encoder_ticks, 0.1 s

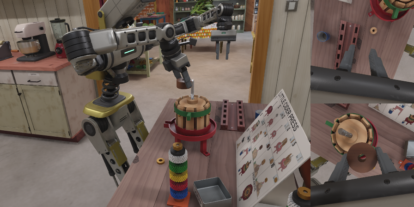R joints 119 43 -103 112 -72 68 11, 430 -91 1082, 21 31 -93, 83 -56 0, 55. L joints 107 50 -87 88 -70 94 -34, 482 225 1108, 6 -25 -97, -97 -25 0, 31. Torso joints 409. Base. Camera 802 -896 1394, -49 77 -41, 86 51 -6
3405,2535,878,3317,1233,2823,2175,55,3271,2621,1055,3054,1247,3120,1663,31,409,0,0,2048

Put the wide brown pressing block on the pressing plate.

3419,2435,904,3259,1258,2829,2221,50,3271,2620,1056,3054,1248,3121,1664,31,408,0,0,2048
